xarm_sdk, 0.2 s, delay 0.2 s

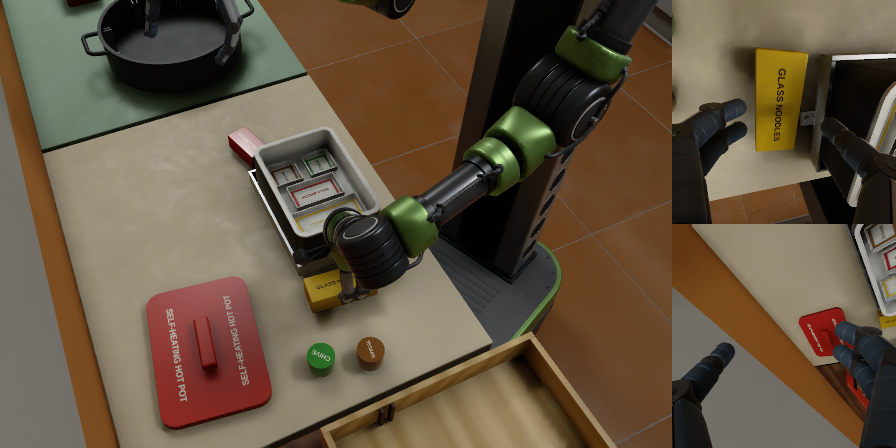R 534 -284 362, 42 -6 -90, -54 79 -30, 91, tips 0 -55 146, 12 53 147, -12 53 147. L 538 29 72, -10 -18 -98, -47 -86 21, 68, tips 0 43 146, 12 -42 147, -12 -42 147. Base. Camera 983 417 947, -46 -41 -79, -67 74 0
right.set_servo_cartesian([533.5, -284.1, 362.1, -161.5, 17.7, -139.8])
right.set_gripper_position(613)
right.move_thumb(0.0, -54.8, 145.8)
right.move_index(11.5, 53.4, 146.9)
right.move_middle(-11.5, 53.0, 147.0)
left.set_servo_cartesian([537.6, 29.1, 71.9, 167.9, 0.0, -28.7])
left.set_gripper_position(455)
left.move_thumb(0.0, 43.0, 145.5)
left.move_index(11.5, -41.6, 146.7)
left.move_middle(-11.5, -41.6, 146.7)
base.move(0.0, 0.0, 0.0)

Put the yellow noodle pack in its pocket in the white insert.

right.set_servo_cartesian([534.0, -283.9, 362.0, -161.5, 17.7, -139.8])
right.set_gripper_position(614)
right.move_thumb(0.0, -54.0, 145.6)
right.move_index(11.5, 53.3, 146.8)
right.move_middle(-11.5, 53.6, 146.8)
left.set_servo_cartesian([539.0, 29.1, 32.7, 167.9, 0.1, -28.2])
left.move_thumb(0.0, 43.1, 145.5)
base.move(0.0, 0.1, 0.0)
